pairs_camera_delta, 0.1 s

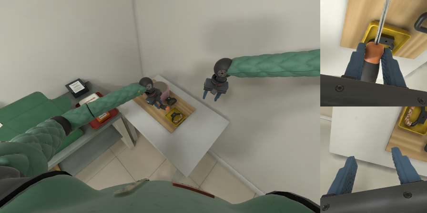R 289 -51 767, 0 59 81, -97 -21 15, 55. L -4 -7 950, 39 62 68, 58 -74 34, 26. Base. Head 5 54. Camera 1664, 0 -59 -81

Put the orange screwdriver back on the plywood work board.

R: position x=+0 y=+0 z=+1 rotation rx=-0.1 ry=+0.2 rz=-0.2 | L: position x=-15 y=+8 z=+8 rotation rx=+4.6 ry=-7.5 rz=+11.0 grip=-26 | base forward=+0 left=+0 turn_left=+0.0 | head pan=-0.1 tilt=-0.1
